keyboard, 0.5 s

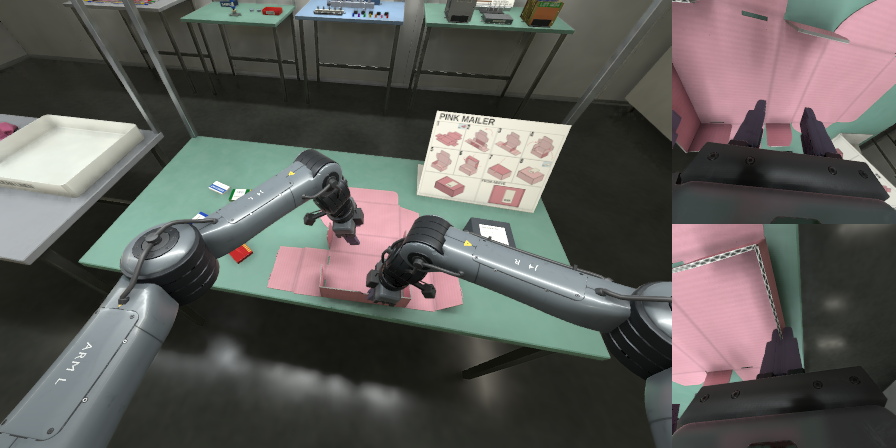R 99 643 264, -21 98 7, -14 4 -99, 2. L 54 599 435, 32 93 17, 8 -21 97, 48. Base. Head 8 52. Camera 712, 0 79 62, 100 0 0

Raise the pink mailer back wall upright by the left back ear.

R> x1 L> a76 f23 w42 i6 q1 j10 z46
